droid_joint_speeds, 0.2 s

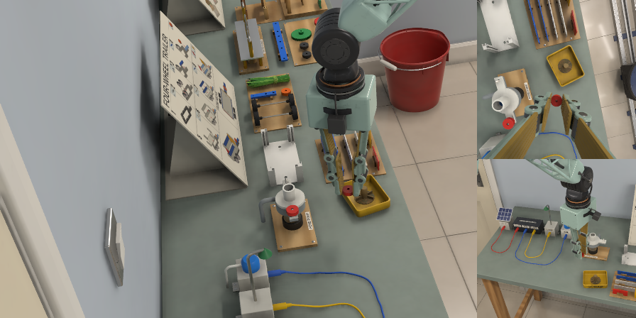R joints 15 50 85 0 45 -84, 884 -237 119, -1 0 -100, -93 37 1, 23. Torso joints 165. Camera 1065 984 1196, 2 -78 -62, -99 8 -14

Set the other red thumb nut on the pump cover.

[0.04, 0.11, -0.45, 0.01, 0.37, -1.30, 1.00, 0.000]
